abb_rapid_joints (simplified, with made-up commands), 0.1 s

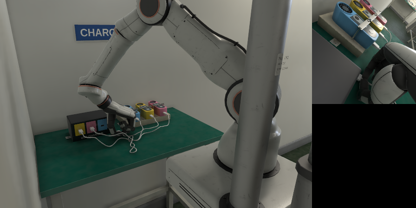R joints -29 44 92 -58 77 113, 604 155 -3, -2 1 -100, 11 -99 -1, 0, tips 24 57 154, 26 76 155, 9 62 100, -14 57 89, -30 56 81. Torso joints 472. Base. Camera -277 476 460, 82 -47 -31, -50 -87 -1
MoveAbsJ [-28.8,44.1,92.3,-58.4,77.4,112.7], v10, fine, tool0;
g_MoveTo 0.0;
Set_thumb [24.5,57.3,154.0];
Set_index [26.5,76.1,155.1];
Set_middle [9.4,61.8,100.0];
Set_ring [-13.7,57.1,89.3];
Set_little [-29.9,56.5,80.6];
Set_torso [472.4];
Set_base [0.0,0.0,0.0];

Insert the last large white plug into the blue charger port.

MoveAbsJ [-28.9,44.3,92.2,-58.3,77.5,112.6], v20, fine, tool0;
g_MoveTo 0.1;
Set_thumb [26.2,71.0,146.9];
Set_index [28.3,63.4,149.0];
Set_middle [9.4,61.8,96.4];
Set_ring [-13.8,57.1,86.2];
Set_little [-29.0,57.3,77.4];
Set_base [-0.1,0.0,0.0];
